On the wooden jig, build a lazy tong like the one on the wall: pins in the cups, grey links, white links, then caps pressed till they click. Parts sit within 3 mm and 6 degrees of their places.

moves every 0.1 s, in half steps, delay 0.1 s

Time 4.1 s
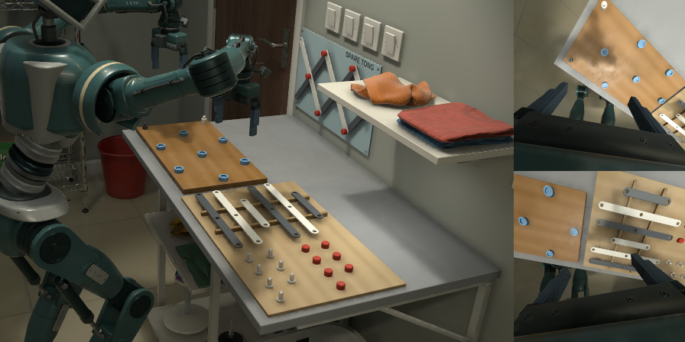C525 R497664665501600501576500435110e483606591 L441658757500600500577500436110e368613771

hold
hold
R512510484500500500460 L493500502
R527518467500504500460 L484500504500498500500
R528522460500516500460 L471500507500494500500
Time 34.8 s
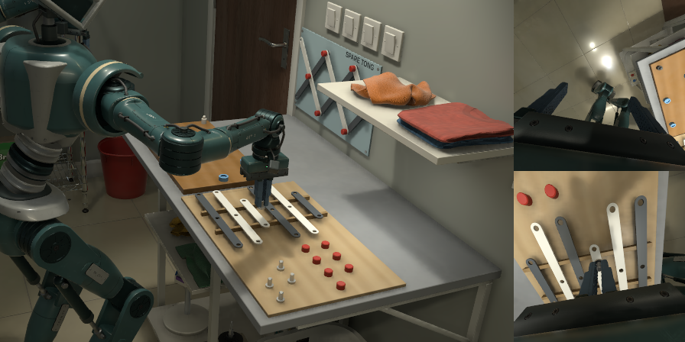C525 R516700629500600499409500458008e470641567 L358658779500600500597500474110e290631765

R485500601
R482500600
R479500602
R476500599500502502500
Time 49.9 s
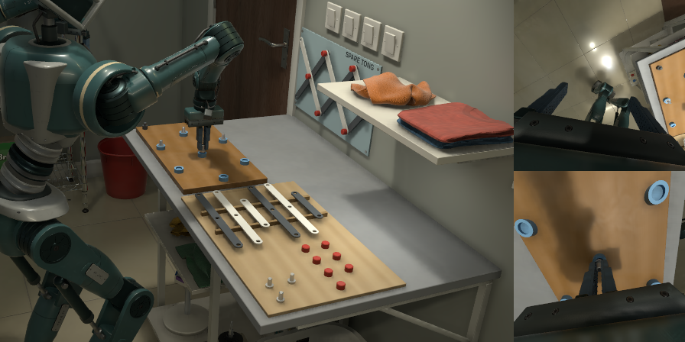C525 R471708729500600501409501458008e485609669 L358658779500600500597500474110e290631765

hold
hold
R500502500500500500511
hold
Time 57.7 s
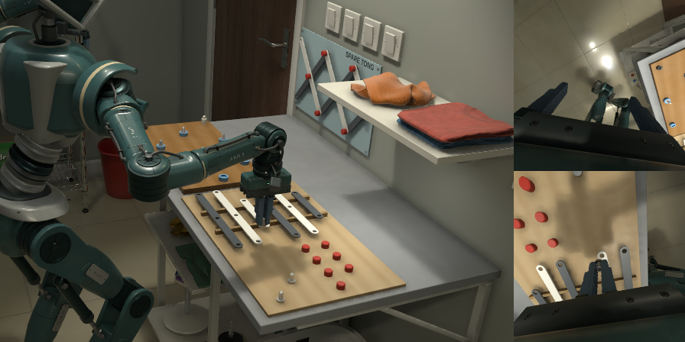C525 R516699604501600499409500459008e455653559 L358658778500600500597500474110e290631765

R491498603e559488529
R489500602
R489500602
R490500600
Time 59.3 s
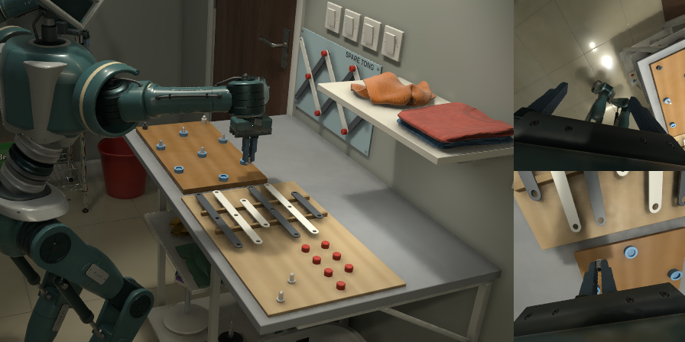C525 R507699696500600500409500458008e501628620 L358658779500600500597500474110e290631765

R490504599
R492510591
R495518563
R498522533
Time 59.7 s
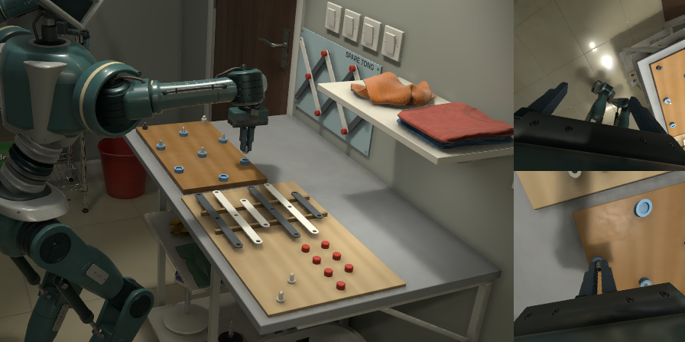C525 R505701717500600500409500458008e501629642 L358658779500600500597500474110e290631765

R499516512
hold
R500500498
hold
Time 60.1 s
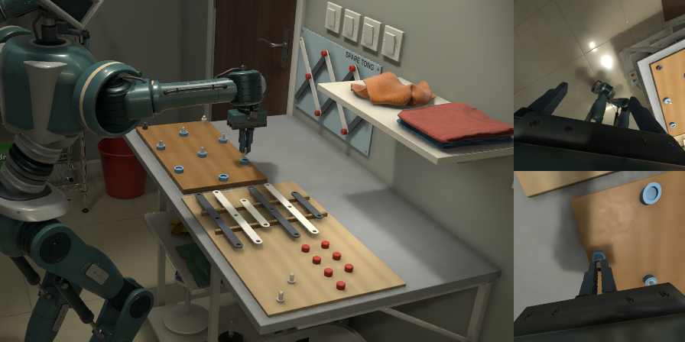C525 R504704720500600501409501458008e500630647 L358658779500600500597500474110e290631765

hold
hold
R500512498e499498504
R502526499
R502528500
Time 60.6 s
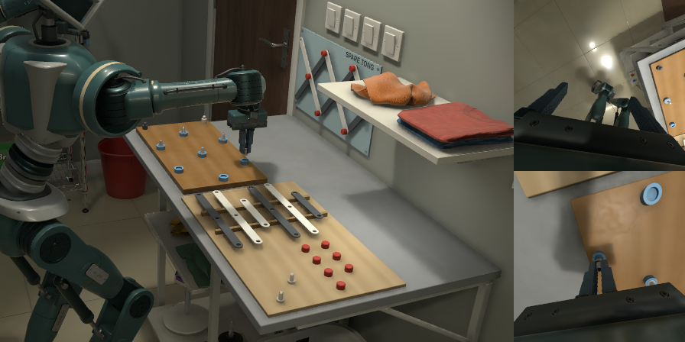C525 R504705719500600500409500458008e500630647 L358658778500600500597500474110e290631765

R500524500
R500512500
R500504500
hold
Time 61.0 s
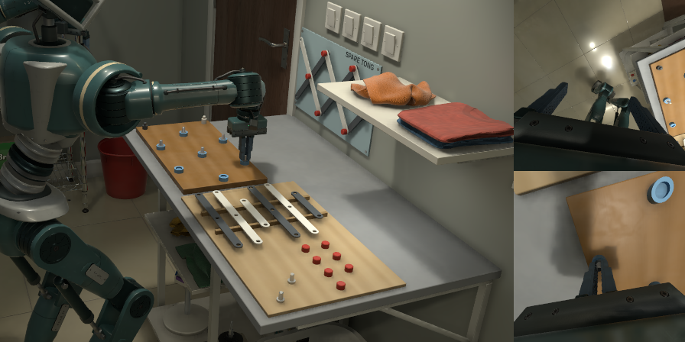C525 R505710719500600500409501458008e500632647 L358658779500600500597500474110e290631765

hold
R500502500498500500511
hold
R500502500500500500500
hold
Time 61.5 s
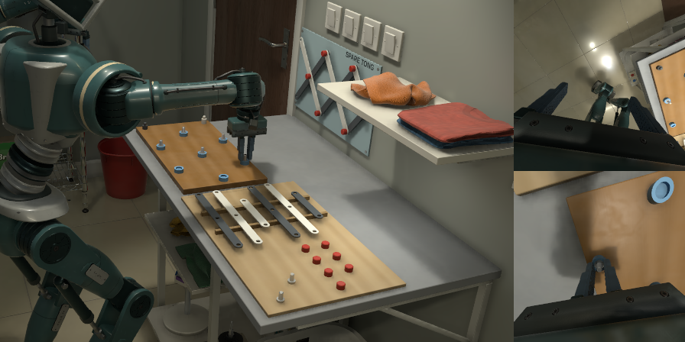C525 R505710719501600500409500458019e500632648 L358658779500600500597500474110e290631765

hold
hold
R501474494500500500505
R505450481
R509454447
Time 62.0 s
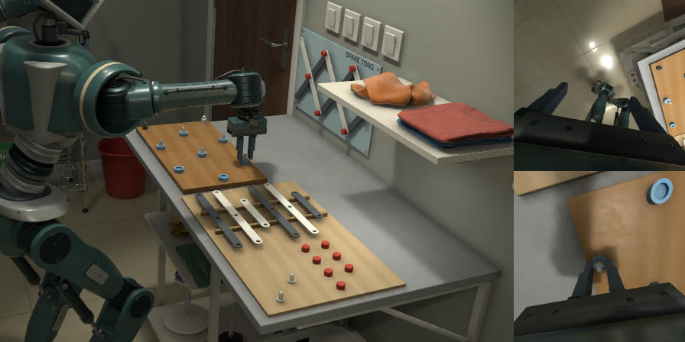C525 R505708719501600500409500458024e500632647 L358658779500600500597500474110e290631765

R515476413
R519490398e504492400
R517496395
R517500395
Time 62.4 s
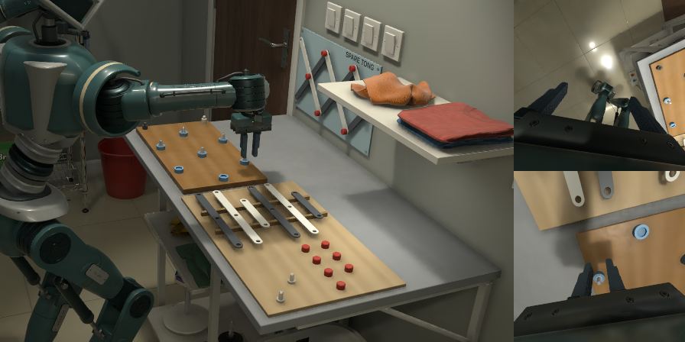C525 R508701702501600500409501458024e502628629 L358658778500600500597500474110e290631765

R519502396
R517500397
R517500397
R519500396
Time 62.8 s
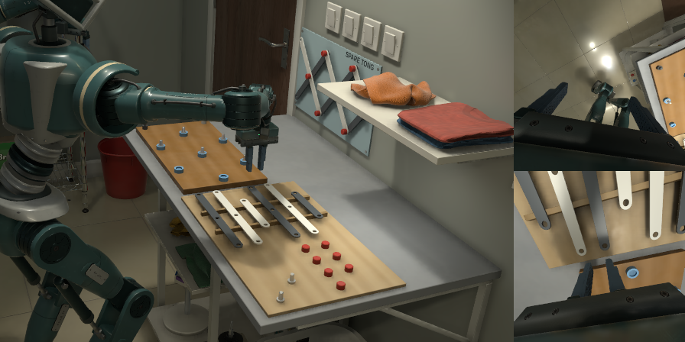C525 R512701679501600500409501458024e498632606 L358658778500600500597500474110e290631765

R519500398
R519500398
R519500398
R519500398
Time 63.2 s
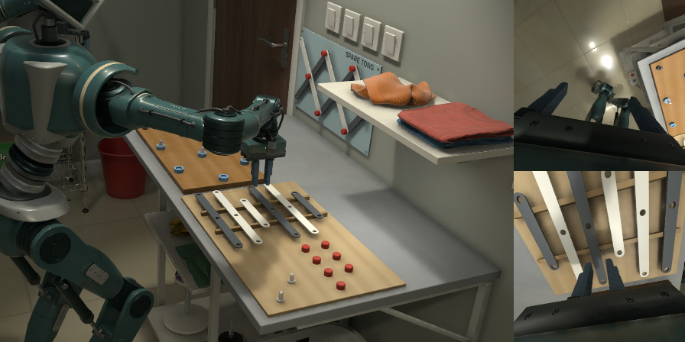C525 R517701655501600500409501458024e489638586 L358658779500600500597500474110e290631765

R519500398e442534441
R519500396e441536446
R521500396e443534455
R521500398
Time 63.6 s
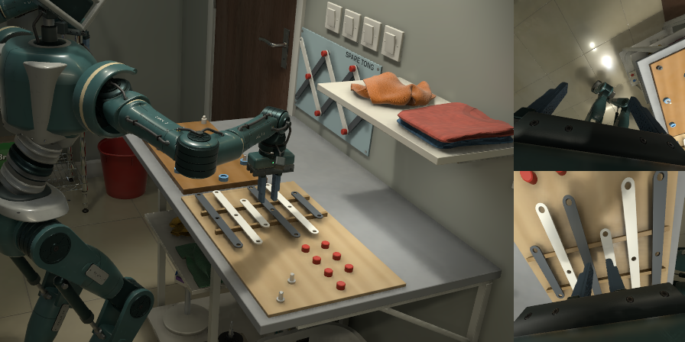C525 R521701632501600500409500458024e476646572 L358658778500600500597500474110e290631765

R519502398
R519500396
R519500396
R519500396e465514483
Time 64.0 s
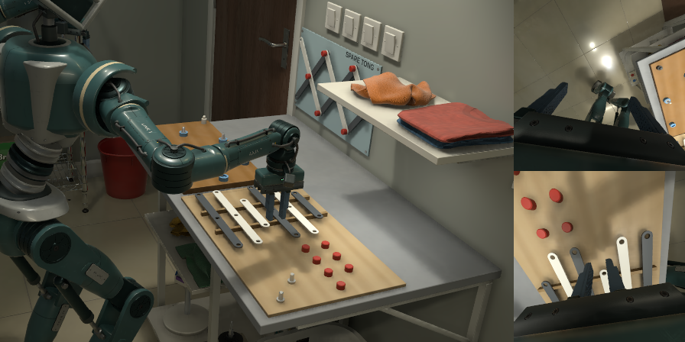C525 R525701609500600500409500459024e465651564 L358658778500600500597500474110e290631765

R519500396e472510487
R521500396e482504491
R521502396e487502495
R518508401e495498497
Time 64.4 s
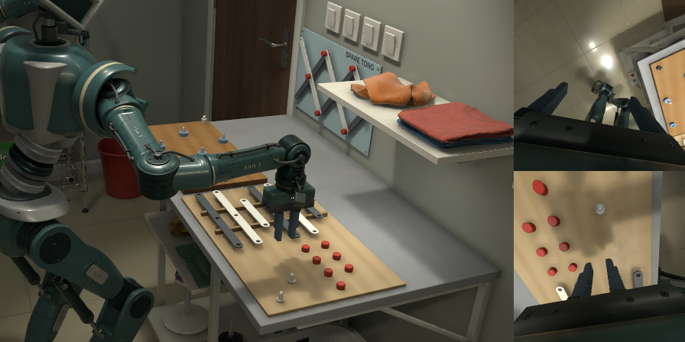C525 R530701585500600500409500459024e459653561 L358658779500600500597500474110e290631765

R518514410e498498500
R512524441
R507530473
R502520492
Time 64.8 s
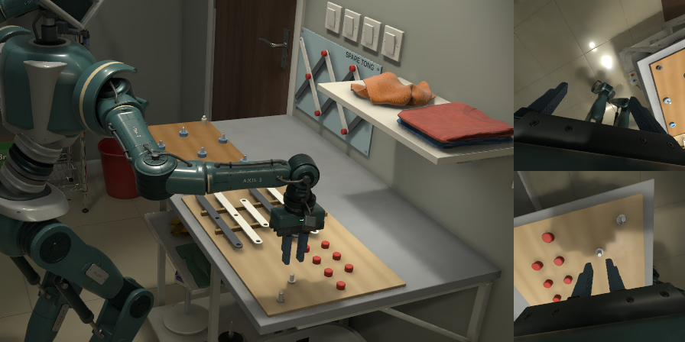C525 R533704567500600500409500459024e458653561 L358658778500600500597500474110e290631765

hold
hold
R500500500
hold
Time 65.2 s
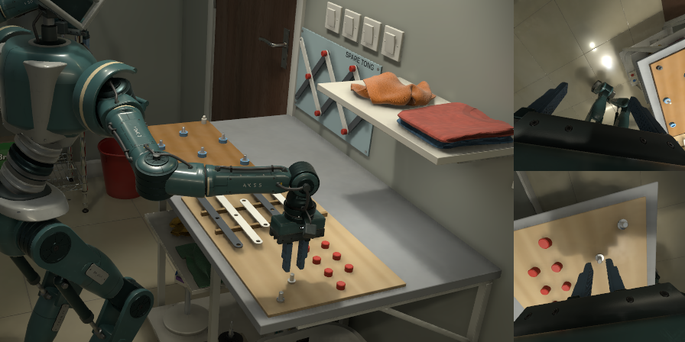C525 R533707566500600499409500458024e458653561 L358658778500600500597500474110e290631765

hold
R500516500
R500530500
R500530500
R500524500
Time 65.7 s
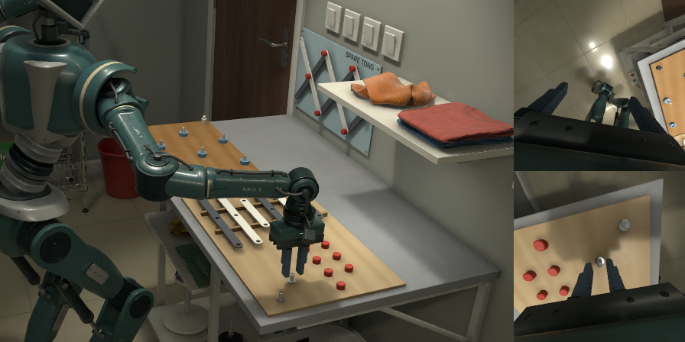C525 R533711565500600499409500458024e458653561 L358658778500600500597500474110e290631765

R500514500
hold
hold
R500500500500500500476
hold
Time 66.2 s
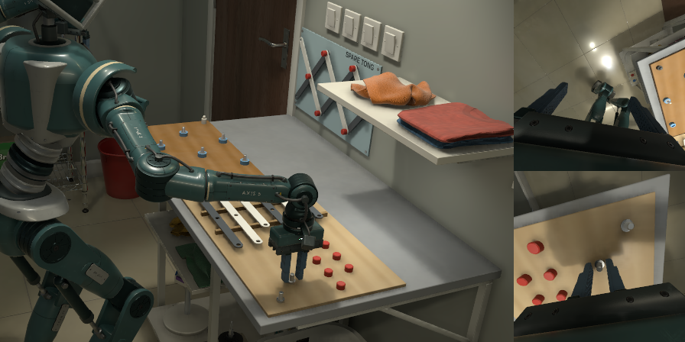C525 R533714565500600499409500458024e458654561 L358658779500600500597500474110e290631765

hold
hold
hold
hold
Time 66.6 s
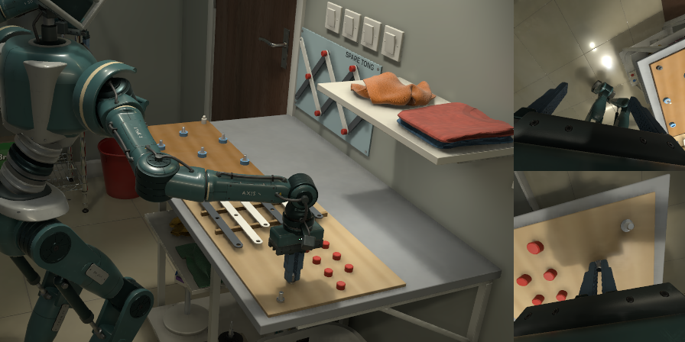C525 R533714565500600499409500458008e458654561 L358658778500600500597500474110e290631765

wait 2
R500470502
R498442510
R493438537500494500500e499496498
R489444569500490500500
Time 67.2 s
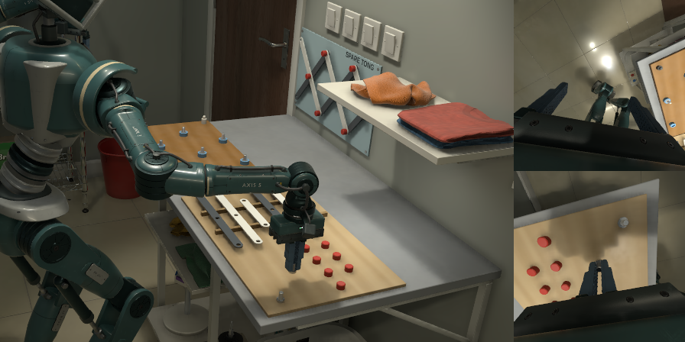C525 R533706567500600499409500458008e458652561 L358658778500600500597500474110e290631765

R486466591500488500500
R483486603501486502500
R482498607501484502500
R482500607500484500500e522500512
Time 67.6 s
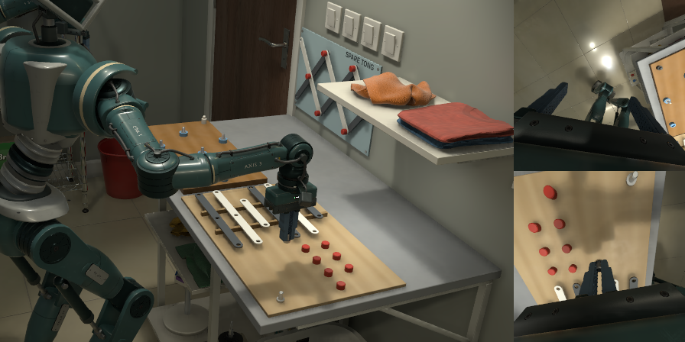C525 R530699588500600499414500449008e459652561 L358658778500600500597500474110e290631765

R481500604502484500500e527500515
R480500606502484500500e535492519
R478502606502484500500e540484522
R476500605502484500500e541484525
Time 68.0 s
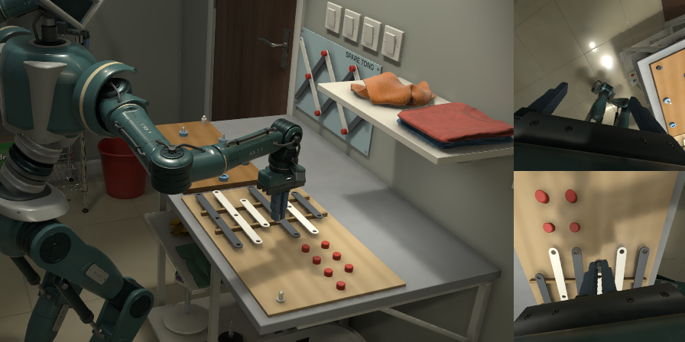C525 R525699612500600499421500439008e465650564 L358658778500600500597500474110e290631765

R475500603502486500500
R474500605500486500500
R471500602500484500500
R469500602502484500500
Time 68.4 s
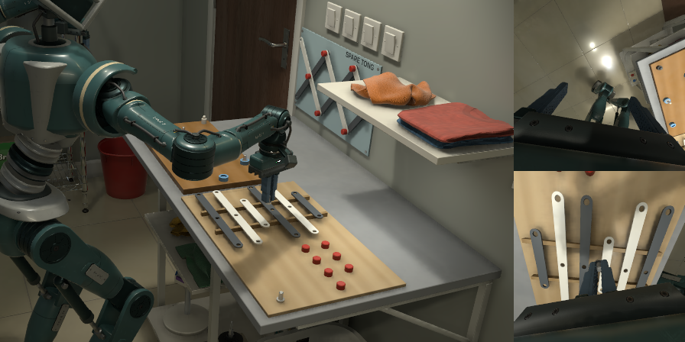C525 R519699635501600499429500430008e476646572 L358658778500600500597500474110e290631765

R467500601502484500500
R465500601500484500500
R461500600500484500500
R458498595502486500500
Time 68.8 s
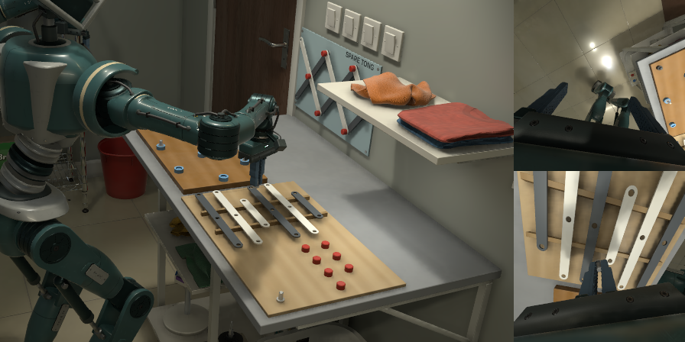C525 R512700658501600499438500421008e488639584 L358658779500600500597500474110e290631765

R452498593502486500500e540468580
R447500592500484500500e537468583
R438500586500484500500e530472586
R426500575502484500500e522478579
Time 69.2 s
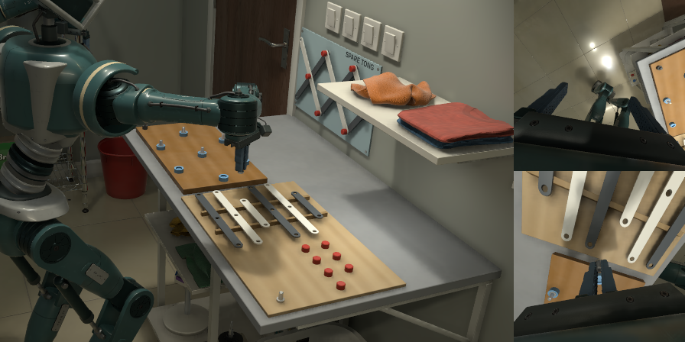C525 R500699679501600499448500415008e497632602 L358658779500600500597500474110e290631765

R415498560502484500500
R407498545500484500500
R401500533500486500500
R398500531501486502500
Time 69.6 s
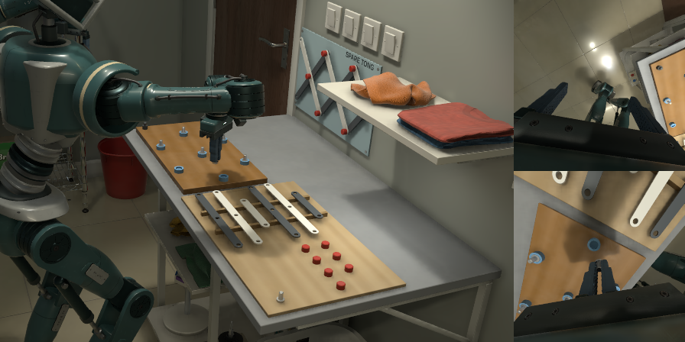C525 R480699691501600500459500409008e501628619 L358658778500600500597500474110e290631765

R403504528501488502500e501486572
R409510525500492500500e497486580
R436516517
R467522508
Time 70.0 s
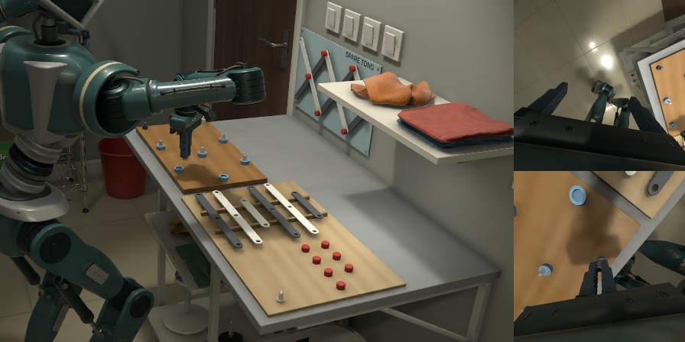C525 R459701697501600500466501406008e501626636 L358658779500600500597500474110e290631765

R487516503
hold
hold
R502500500
hold
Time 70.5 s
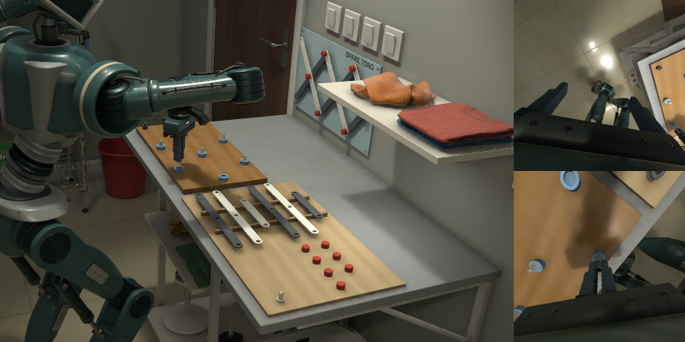C525 R457704698501600501465501406008e501627641 L358658778500600500597500474110e290631765

hold
hold
R501514502
R501526502
R500528500
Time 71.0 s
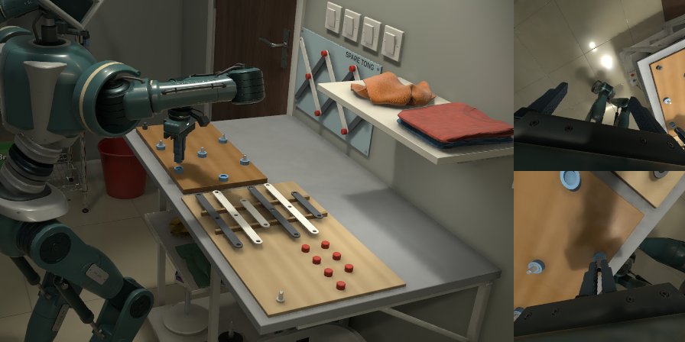C525 R457706698501600500465501406008e501628641 L358658778500600500597500474110e290631765

R500524500
R500514500
hold
hold
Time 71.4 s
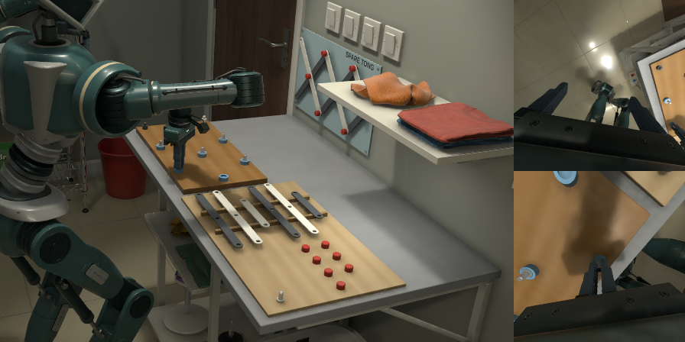C525 R457710698501600500465501406008e501630642 L358658778500600500597500474110e290631765

R500500500500500500511
hold
hold
hold
hold
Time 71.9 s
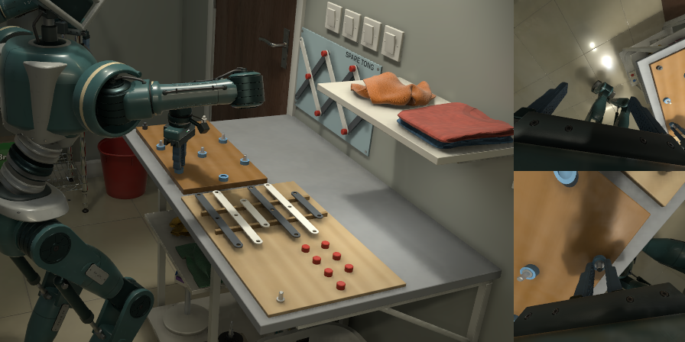C525 R457710698501600500465501406019e501630642 L358658779500600500597500474110e290631765

hold
R507474498500500500505
R520452495
R552458482500504500500
R582474469500508500500e503492414
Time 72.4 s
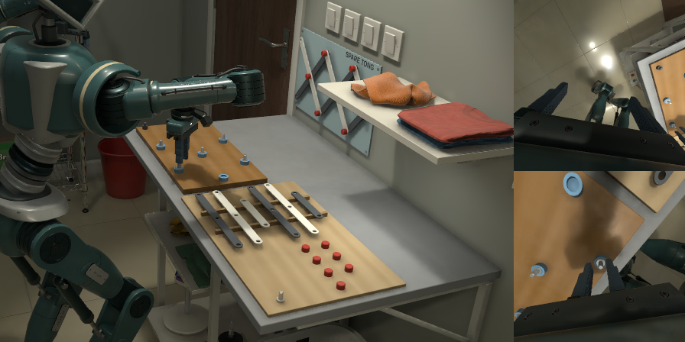C525 R460703697501600501465501406024e501628639 L358658779500600500597500474110e290631765

R596490462500512500500e497498411
R599498458500514500500 Le499494498
R596500453500514500500
R591500446500514500500
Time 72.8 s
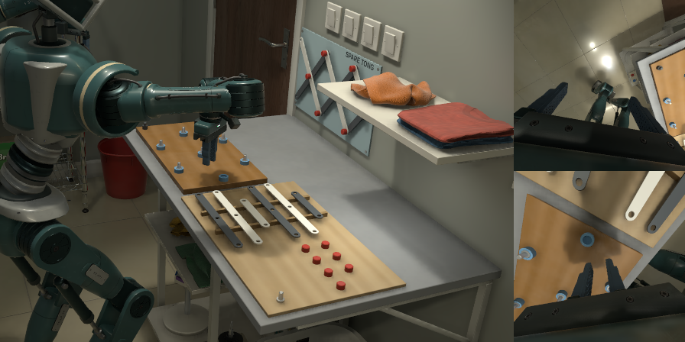C525 R482701688500600501457501410024e501628619 L358658779500600500597500474110e290631765

R589502438498514500500
R582500434498514500500
R576500426500516498500
R571500421500516498500
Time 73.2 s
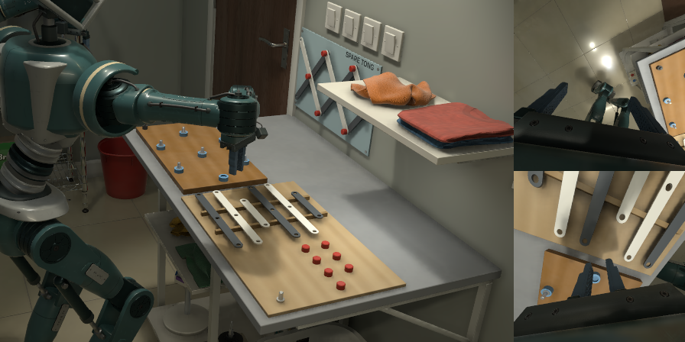C525 R501701674500600500447500415024e497633602 L358658779500600500597500474110e290630765

R562500414500514500500
R555500410498514500500
R548500405498514500500
R540500403500514500500
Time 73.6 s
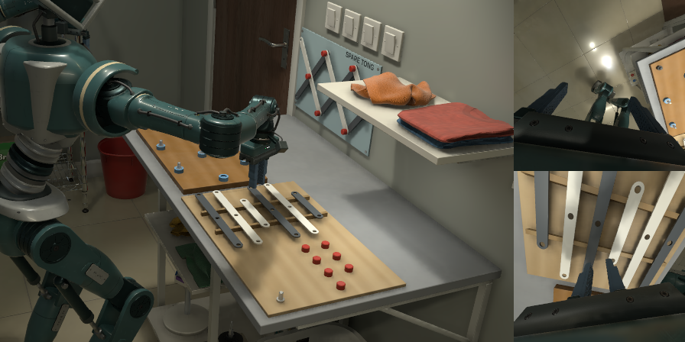C525 R515701654500600500437500422024e489638586 L358658778500600500597500474110e290630765

R535500399500514498500e444532441
R528500396499514498500e443538447
R521500396498514500500
R517500395498514500500
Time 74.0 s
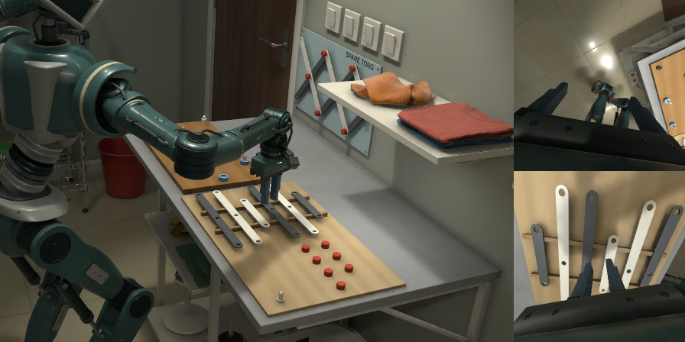C525 R522701631501600500429501429024e477646573 L358658778500600500597500474110e290630765

R514500394498516500500
R508500393500516500500
R505500394500514500500e447522473
R505500394498514500500e452520478
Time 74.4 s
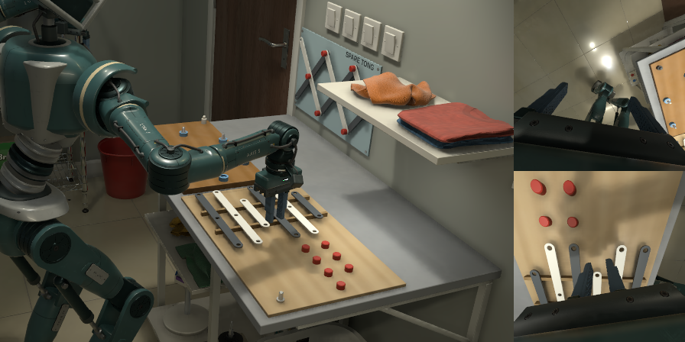C525 R524701607500600500421501438024e464651564 L358658778500600500597500474110e290630765

R505500394498514500500e459510482
R504500392498514500500e465506485
R503500394498514500500e472504489
R504500392500514500500e477504492
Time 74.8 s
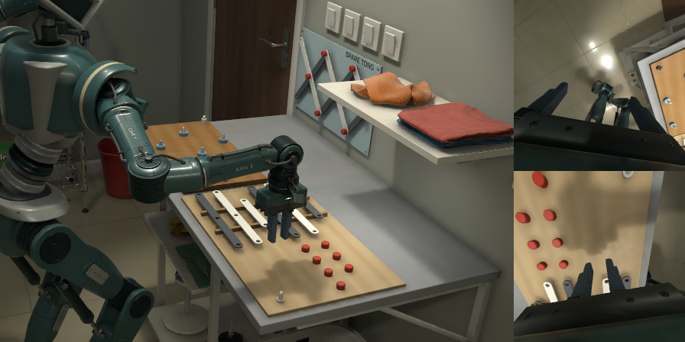C525 R525701583501600500415500447024e455654560 L358658778500600500597500474110e290631765

R504500392500514500500
R505502394498514500500
R505508396498512500500
R505516404498508500500
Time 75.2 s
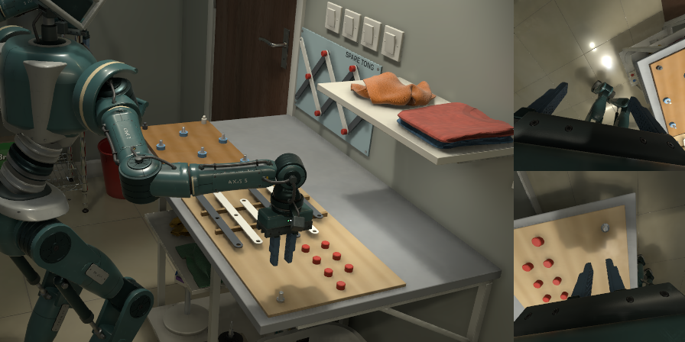C525 R526701559500600500410500456024e451653558 L358658779500600500597500474110e290630765

R503524437
R502528474
R502520492
hold
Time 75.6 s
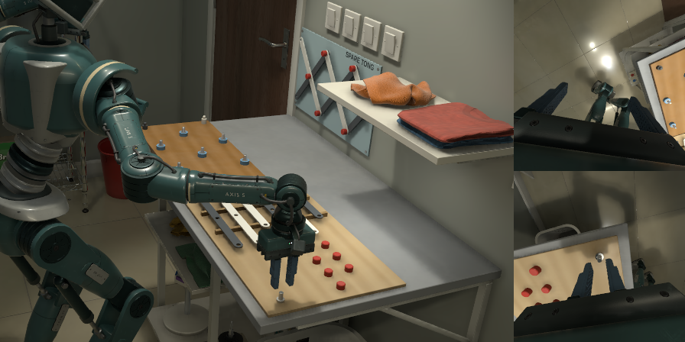C525 R526707547500600500409500458024e452653558 L358658778500600500597500474110e290630765

R500500500500500500500
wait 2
R500516502
R500530500
R498532500
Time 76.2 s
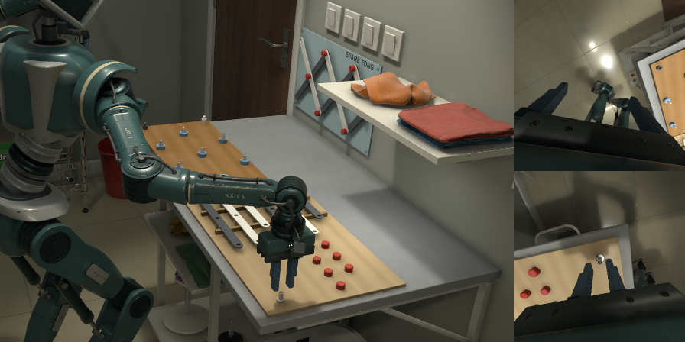C525 R526708547500600499409500458024e452654559 L358658779500600500597500474110e290630765

R500526500
R500514500
hold
hold
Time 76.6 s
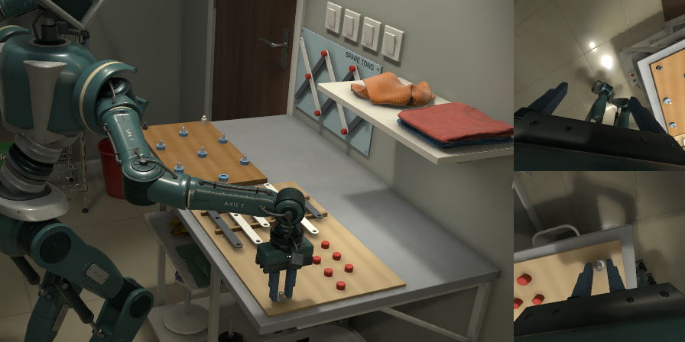C525 R526714547500600499409500458024e452655559 L358658778500600500597500474110e290630765

R500500500500500500476
hold
hold
hold
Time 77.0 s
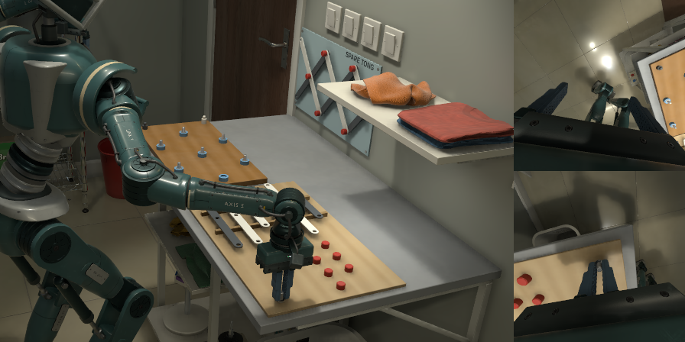C525 R526714547500600499409500458009e452655559 L358658778500600500597500474110e290630765

hold
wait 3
R500474502e502500499
R498446508
R494438533500494500500
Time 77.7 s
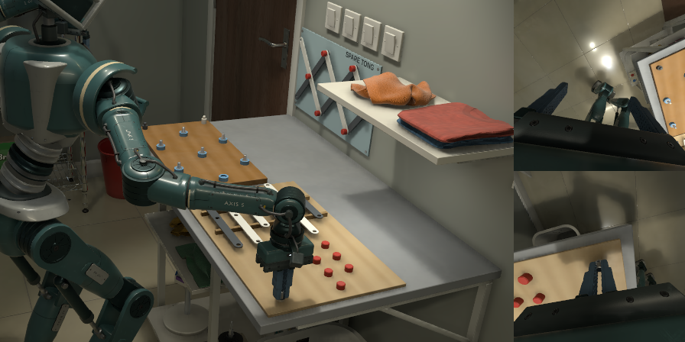C525 R527711547500600500409500458008e452655559 L358658778500600500597500474110e290630765

R491442564500488502500
R490464584500486502500
R488484598502484500500
R485498601502484500500e500510502
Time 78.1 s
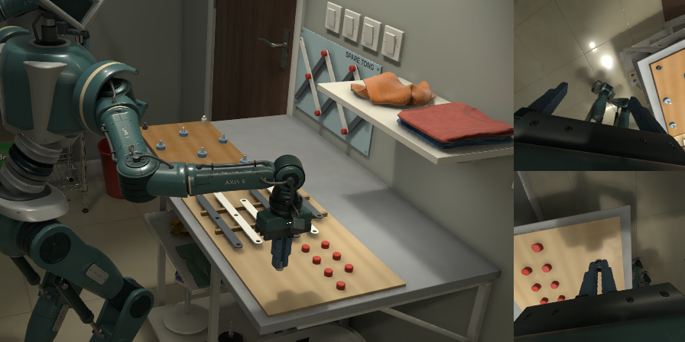C525 R525700560500600499412500452008e450653558 L358658779500600500597500474110e290631765

R485502601502484500500e505508503
R487500602502484500500e513504505
R485500601500484500500e519500507
R485500603500482500500e528500511
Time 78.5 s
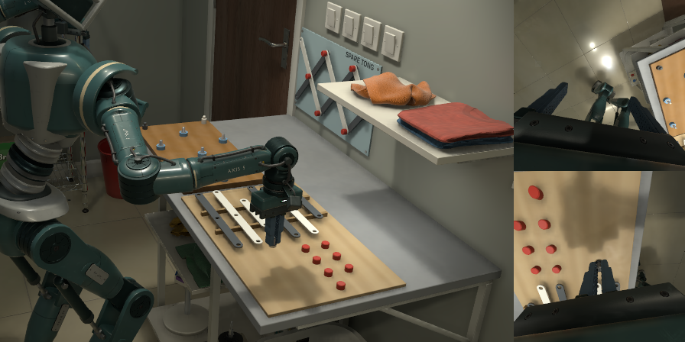C525 R522699582500600499419500441008e451654558 L358658778500600500597500474110e290631765

R485500603502482500500
R485500601502484500500
R483500601502484500500
R482500600502484500500
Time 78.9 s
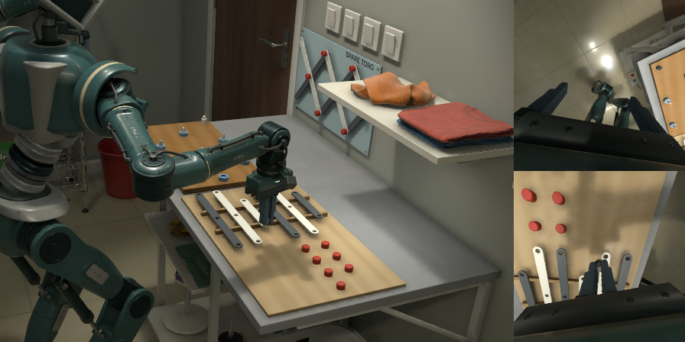C525 R518699605501600499427500431008e458653561 L358658778500600500597500474110e290631765

R482500600502484500500e554484530
R482500599500484500500e557484535
R482500600500484500500e560480540
R480500600502482500500
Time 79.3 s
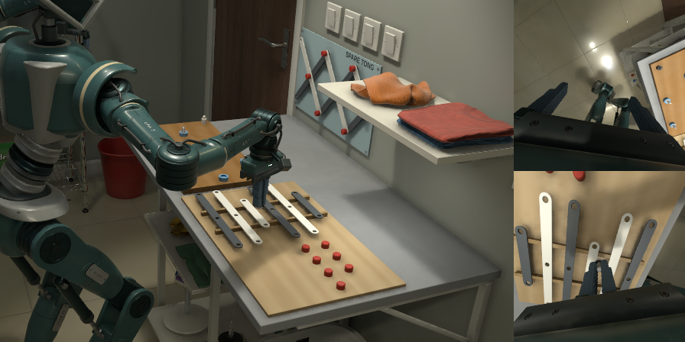C525 R514699628501600499437500423008e470649567 L358658778500600500597500474110e290630765

R478500598502482500500
R474500597500484500500
R472500596500484500500
R468500597502484500500
